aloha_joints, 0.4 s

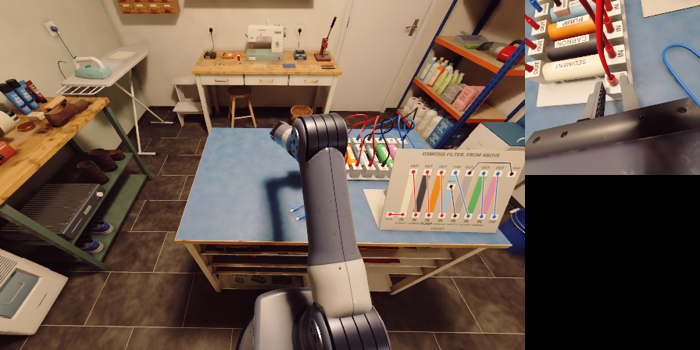R joints -10 58 60 -49 71 -68, 652 -63 99, 11 -71 -69, -99 -15 0, 25. Torso joints 517. Base. Camera 21 155 692, 68 1 -74, 2 -100 0
[-0.166, 1.014, 1.049, -0.863, 1.248, -1.186, 0.22, 0.517, 0.000, 0.000, 0.000]

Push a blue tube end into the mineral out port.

[-0.231, 0.966, 1.019, -0.829, 1.343, -1.207, 0.22, 0.517, 0.000, 0.000, 0.000]
